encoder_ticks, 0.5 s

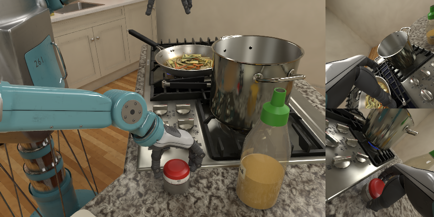R joints 110 67 -126 102 -106 33 -154, 519 -346 54, 0 -1 -100, 95 31 0, 69, tips 16 4 125, 21 90 126, 4 86 125. L joints 111 15 -75 88 69 -98 69, 526 29 328, 0 0 -100, -100 0 0, 96, tips 15 12 123, 21 -106 124, 4 -106 125. Torso joints 350. Camera 496 -765 481, 0 85 -53, 100 -3 -4
3305,2808,619,3210,846,2423,300,69,16,4,125,21,90,126,4,86,125,3313,2220,1198,3050,2833,929,2830,96,15,12,123,21,-106,124,4,-106,125,350

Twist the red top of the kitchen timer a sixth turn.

3299,2805,619,3205,842,2416,303,61,16,9,125,21,84,126,4,85,125,3313,2220,1198,3050,2833,929,2830,96,15,12,123,21,-106,124,4,-106,125,350
